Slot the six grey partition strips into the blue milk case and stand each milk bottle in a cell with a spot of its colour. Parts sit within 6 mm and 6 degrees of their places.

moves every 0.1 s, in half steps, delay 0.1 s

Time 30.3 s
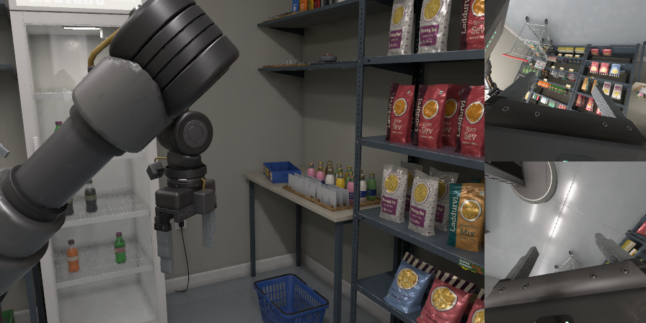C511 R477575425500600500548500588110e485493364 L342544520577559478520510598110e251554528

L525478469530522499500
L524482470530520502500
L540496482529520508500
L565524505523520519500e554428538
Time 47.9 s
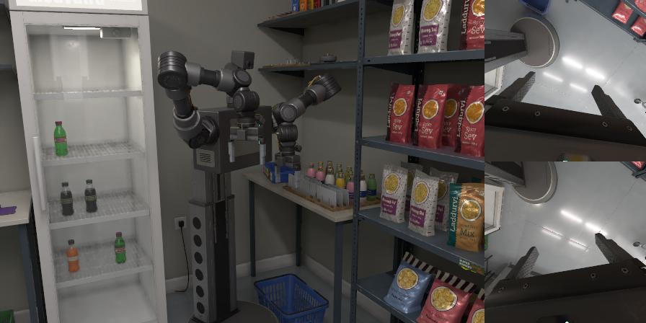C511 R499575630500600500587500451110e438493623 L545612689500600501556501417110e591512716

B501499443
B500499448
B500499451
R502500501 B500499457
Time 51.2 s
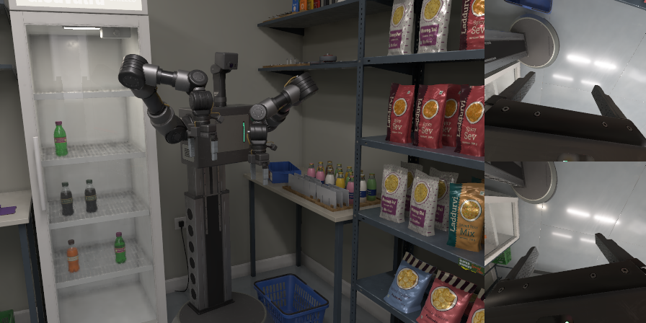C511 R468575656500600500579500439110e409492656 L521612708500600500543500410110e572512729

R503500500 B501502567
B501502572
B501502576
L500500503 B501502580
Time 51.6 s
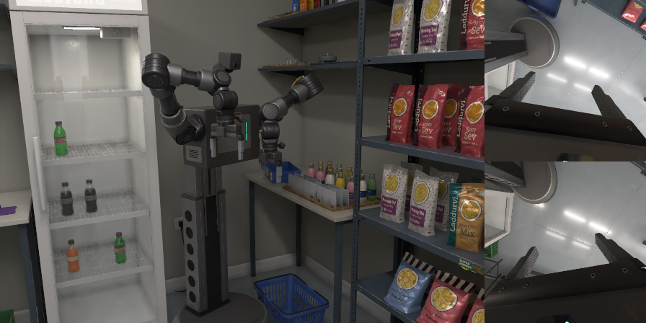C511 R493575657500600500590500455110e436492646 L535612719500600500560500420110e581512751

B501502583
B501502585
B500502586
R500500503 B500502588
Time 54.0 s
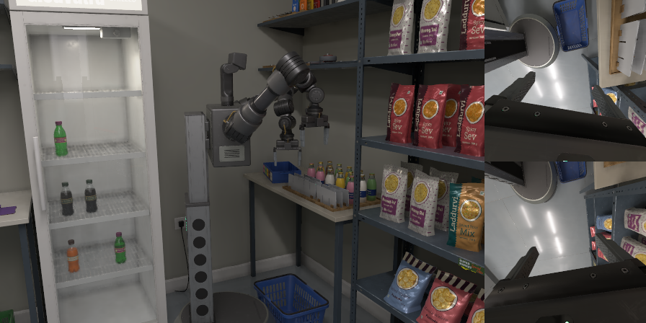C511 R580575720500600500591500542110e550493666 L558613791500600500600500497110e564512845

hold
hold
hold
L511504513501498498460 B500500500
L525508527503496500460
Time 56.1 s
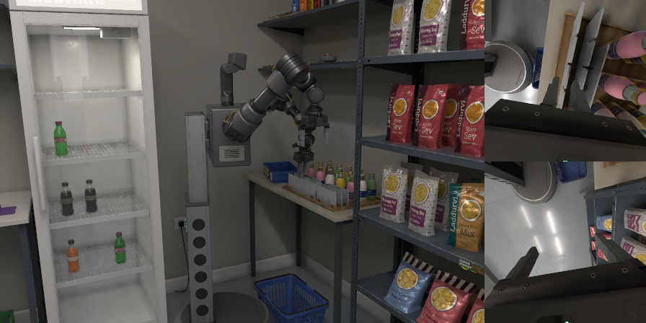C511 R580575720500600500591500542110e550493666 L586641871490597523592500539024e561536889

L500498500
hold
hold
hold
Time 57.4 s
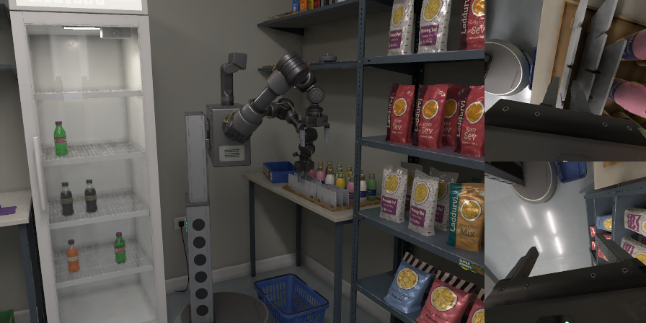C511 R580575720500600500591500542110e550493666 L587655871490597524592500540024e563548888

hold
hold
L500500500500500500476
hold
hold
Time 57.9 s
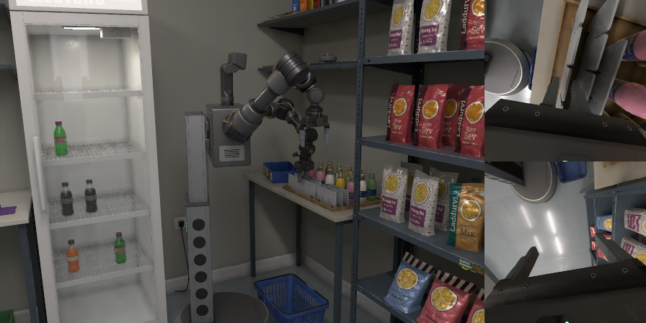C511 R580575720500600500591500542110e550493666 L587655871490597524592500540017e563548887

hold
hold
hold
L502498501
L502494501
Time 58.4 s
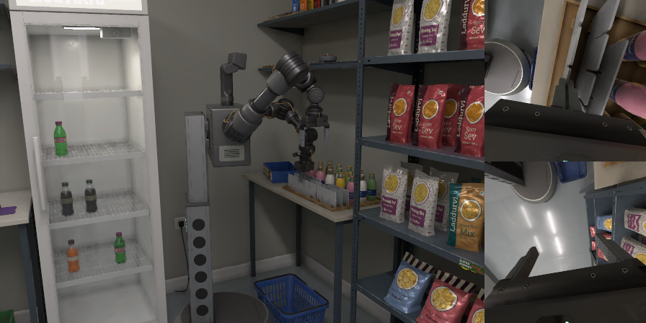C511 R580575720500600500591500542110e550493666 L587655870489597524592501540003e563548887

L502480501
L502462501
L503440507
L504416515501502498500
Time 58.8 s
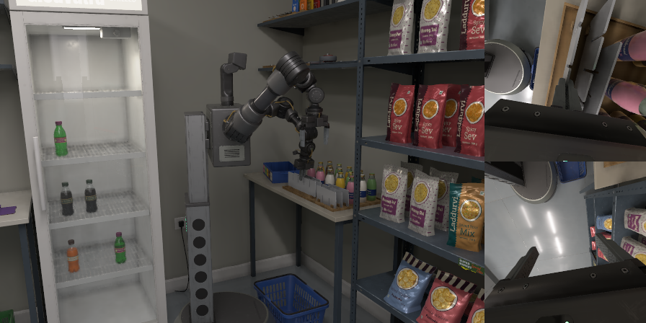C511 R580575720500600500591500542110e550493666 L587648871490597524592500540003e562544889

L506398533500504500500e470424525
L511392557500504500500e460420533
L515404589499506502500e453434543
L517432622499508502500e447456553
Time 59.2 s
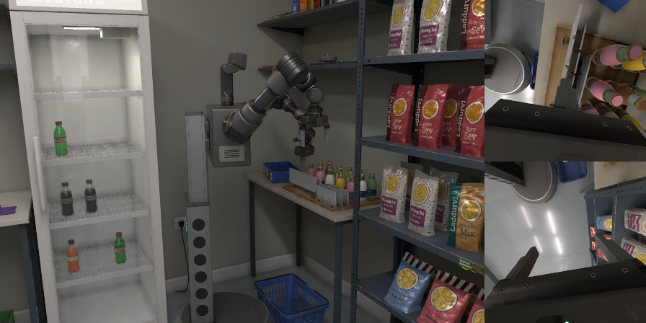C511 R580575720500600500591500542110e550493666 L590629881491597524593500537000e555529895

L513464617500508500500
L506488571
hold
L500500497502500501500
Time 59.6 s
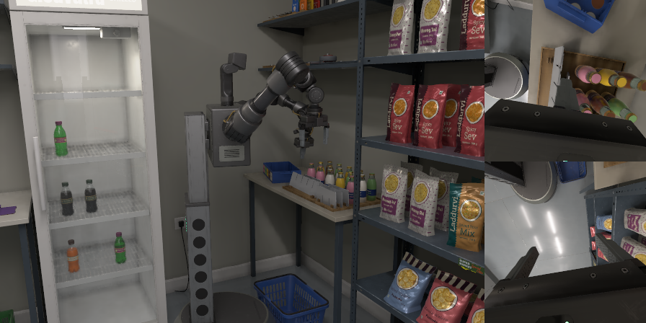C511 R580575720500600500591500542110e550493666 L591624897492597524594500534000e549527902

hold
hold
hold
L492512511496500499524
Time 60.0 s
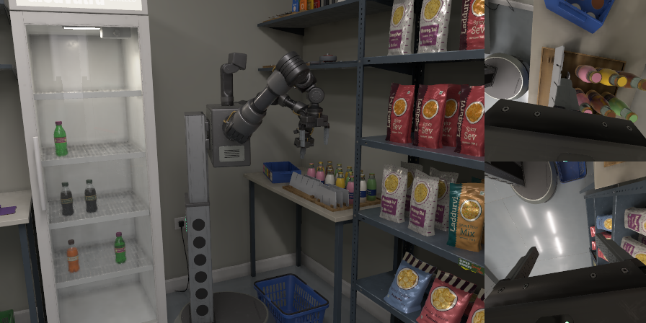C511 R580575720500600500591500542110e550493666 L591624896491597524594500534000e549527901

L485526521491498496500
L471548538483496493500
L461564551478494489500e432558586
L454574561475494490500e416576595
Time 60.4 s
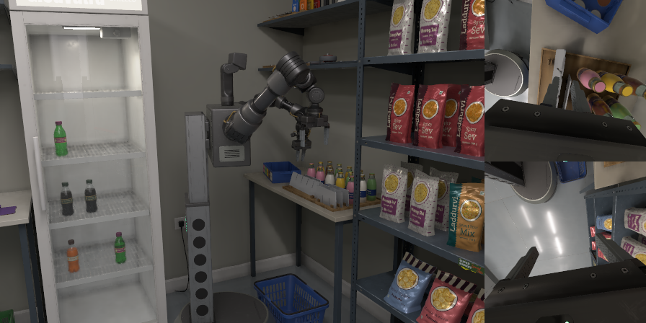C511 R580575719500600500591500542110e550493666 L587632902494599515593500536024e541533912

L453576563475494490500e412582587
L464558548481496492500e426564563
L475538531487496494500e447550541
L491518513
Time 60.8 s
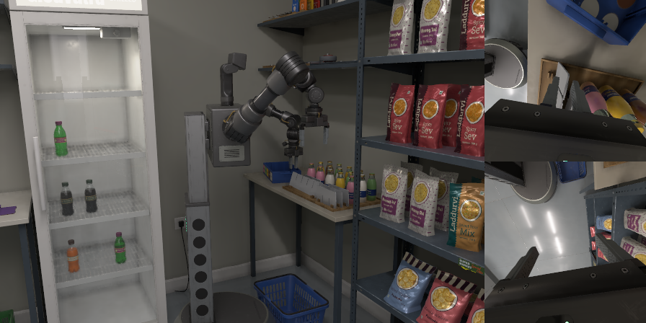C511 R580575720500600500591500542110e550493666 L579644912500600501592500539024e527546925

hold
L501500498
hold
hold
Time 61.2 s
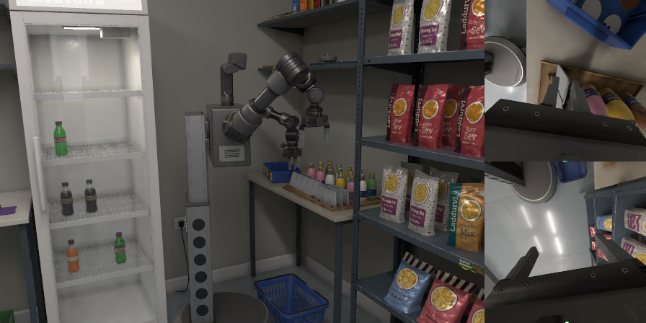C511 R580575720500600500591500542110e550493666 L579645913500600501592500540024e526548926

L502506501497500500500
L502512501
L502520501
L502522501
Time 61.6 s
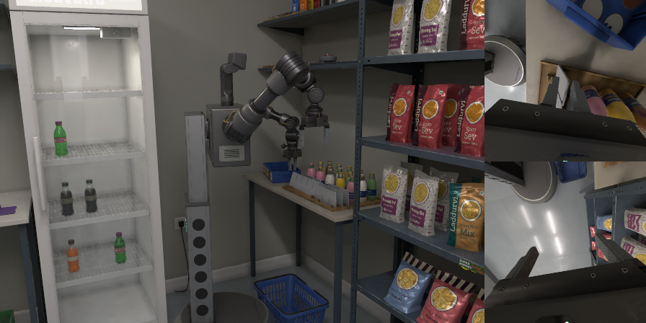C511 R580575720500600500591500542110e550493666 L579647913500600499592501540024e526549926

L500528500
L500530500
L500528500
L500520500
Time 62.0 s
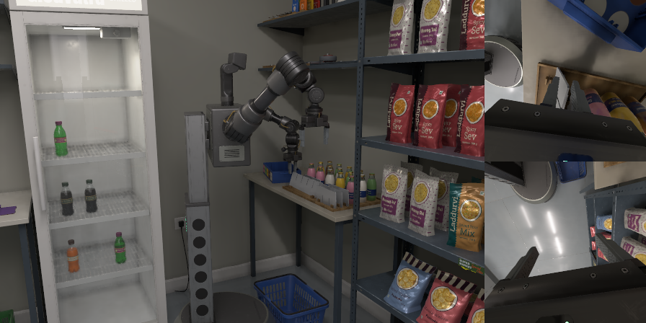C511 R580575720500600500591500542110e550493666 L579653913500600499592501540024e528552925

L497510498
L492504497
L486500495
L483500493
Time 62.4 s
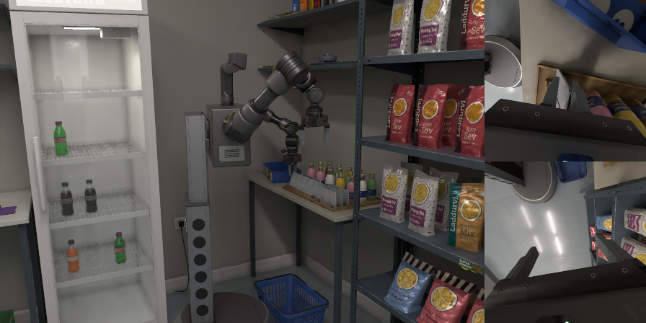C511 R580575720500600500591500542110e550493666 L578654913500600499592500540024e527553926

L481500492
L481500492
L485500494
L491500496
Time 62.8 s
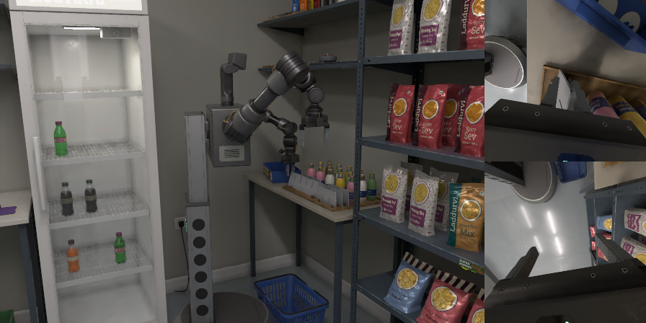C511 R580575720500600500591500542110e550493666 L574654911500600499592500540024e524553927

L495500497
hold
hold
hold
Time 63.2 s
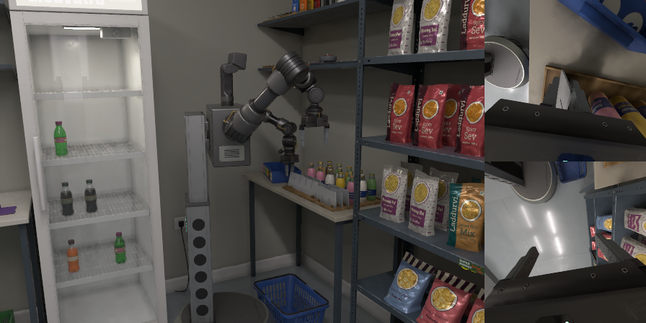C511 R580575720500600500591500542110e550493666 L574654911500600499592500540024e524553927

L501500496
L504498488502500501500
L507498476504500501500
L513498465506498502500
L520500455506498502500
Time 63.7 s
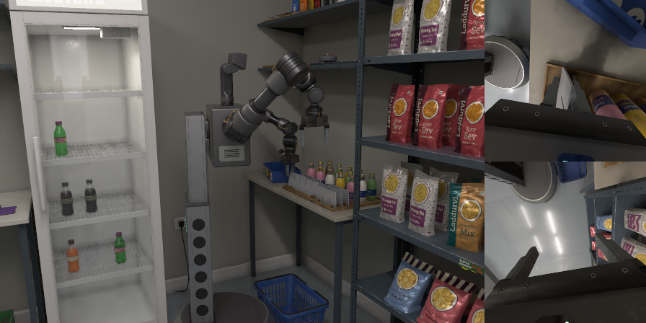C511 R580575720500600500591500542110e550493666 L575654907499600502592500540024e527553926

L523500447505500503500e550494467
L523500443507500505500
L524498441508498503500
L524498441508498503500
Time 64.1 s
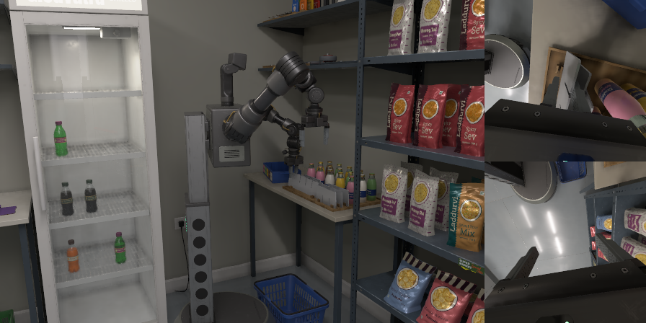C511 R580575720500600500591500542110e550493666 L580654896497600506591500541024e538552919

L525500444508500503500
L525500444508500503500
L525498444508498503500
L523498443508498503500
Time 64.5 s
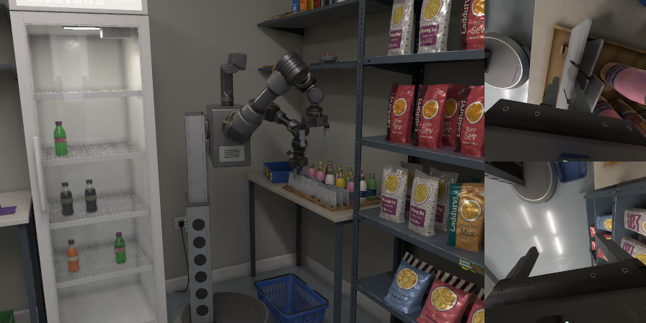C511 R580575720500600500591500542110e550493666 L584654885495599511591500541024e548553909

L521498449507498505500
L516500460505500503500
L511500474
L505500486
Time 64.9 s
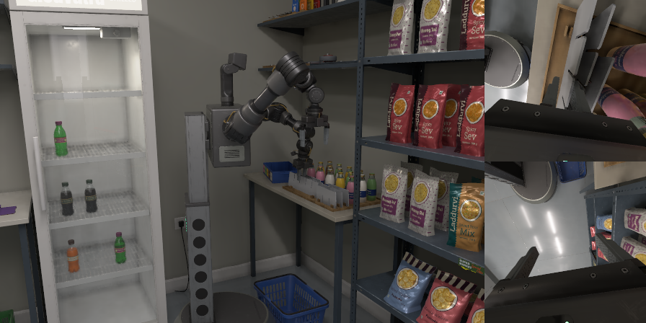C511 R580575720500600500591500542110e550493666 L588654877493599515591501542024e555554901

hold
hold
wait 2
L500500500500500500476
hold
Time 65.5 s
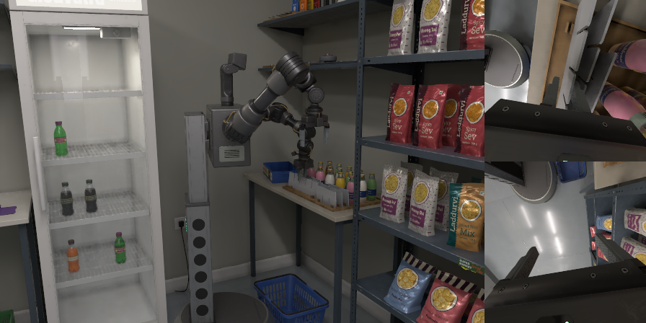C511 R580575720500600500591500542110e550493666 L588654876493599515591501542024e555554901

hold
hold
hold
hold
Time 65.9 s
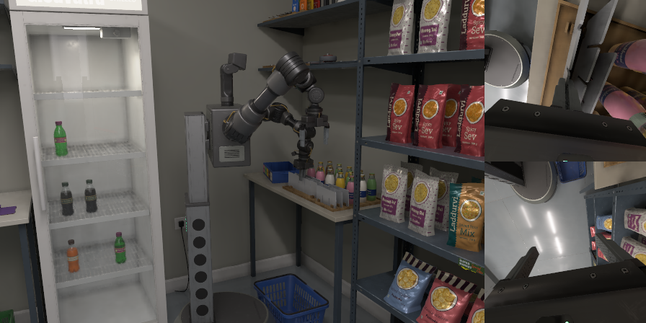C511 R580575720500600500591500542110e550493666 L588654876493599515591501542003e555554901

L500496500e502490497
Re500498500 L500492500
L500480500
L497468500
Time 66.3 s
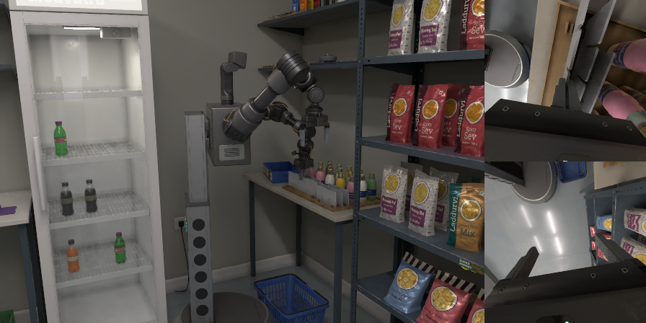C511 R580576720500600500591500542110e550493666 L588653876492599515591501542003e555553901

L502438504e496442499
L502418511e491420499
L506398526502502501500
L508388547500504500500e467418519
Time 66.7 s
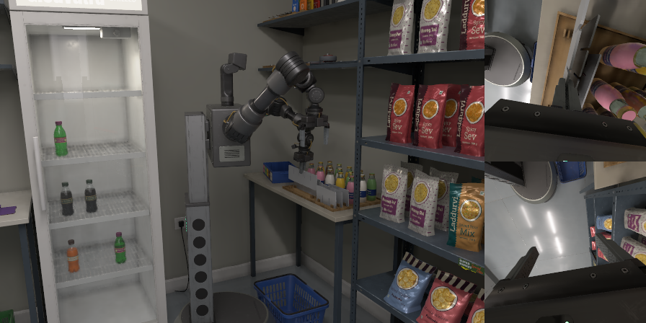C511 R580575720500600500591500542110e549493666 L589638879493599515591500541003e553540902

L512400580500506500500e457422526
L515426614498508499500e452442533
L512458639500510500500
L511478650500510500500
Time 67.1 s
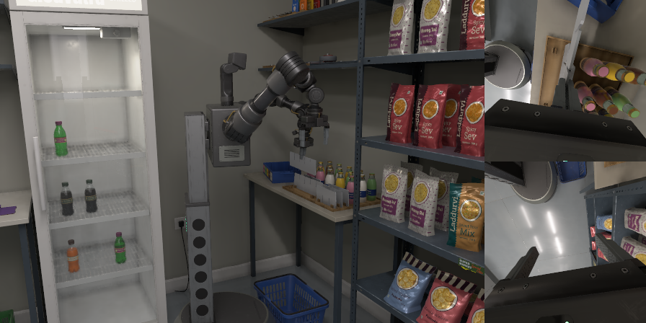C511 R580575720500600500591500542110e550493666 L591622898494599514593501536003e544529908

L503490652500512500500
L495498653500512500500
L486500652501512498500
L479502651501512498500e475512524
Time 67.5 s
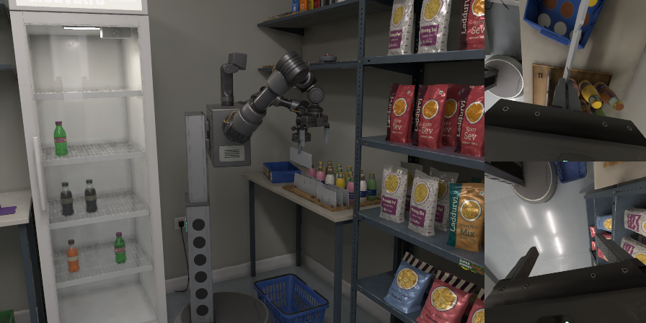C511 R580575720500600500591500542110e549493666 L591621928495599514596501529003e537531915

L471502648500512497500e478510521
L464500648500512500500
L457504644500512500500
L448512642500512500500
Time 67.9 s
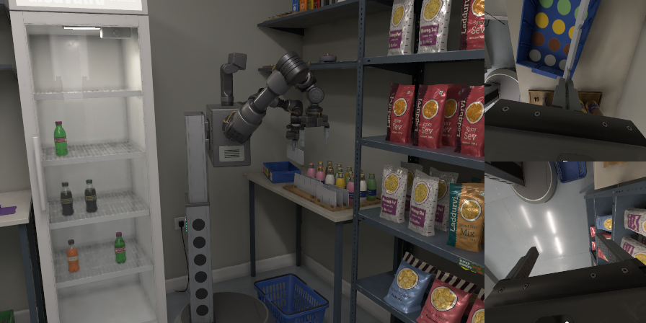C511 R580575720500600500591500542110e549493666 L584621957496599513598501521003e534535918

L448526625501510498500
L455538598
L465548573502506501500e537604482
L478548545500504500500e541608473
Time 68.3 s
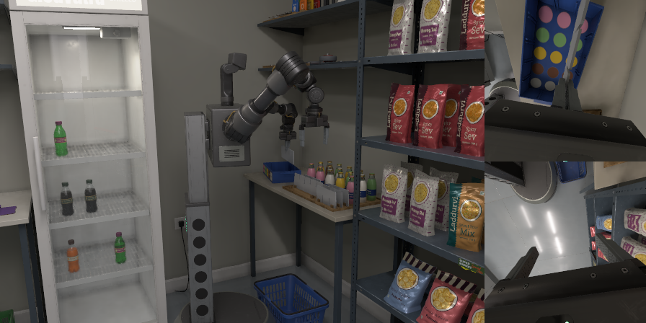C511 R580575720500600500591500542110e549493666 L575628978498599513599500516003e537550919

L492546521501504498500e523580482
L497532508e501532498
hold
L497500500
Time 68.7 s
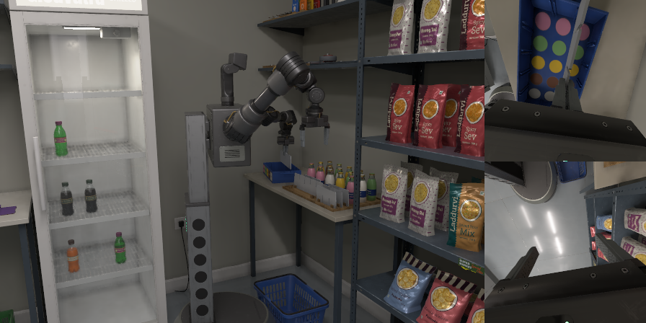C511 R580575720500600500591500542110e550492666 L574634981499599513599499514003e540560917

hold
hold
hold
hold
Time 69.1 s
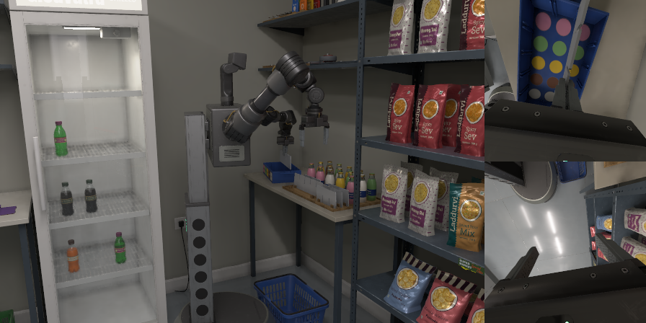C511 R580575720500600500591500542110e550492666 L574635980499599513599499514003e540560917

hold
hold
hold
hold
L493498500
